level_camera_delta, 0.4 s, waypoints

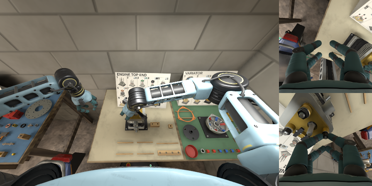R -67 503 248, -27 94 19, -58 0 -81, 8, tips 18 -12 130, 19 12 131, -19 5 129, -19 -6 128. L -284 475 268, 0 100 -1, 90 0 43, 19, tips 19 18 131, 19 -17 131, -19 -17 131, -19 17 131. Base. Head 0 52. Camera 1526, 0 79 62, 100 0 0

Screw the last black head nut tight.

R497499495500459502506t500496500i500503500m500504500r500496500 L500500500500500500501t500501500i500500500m500500500r500500500 B500500500
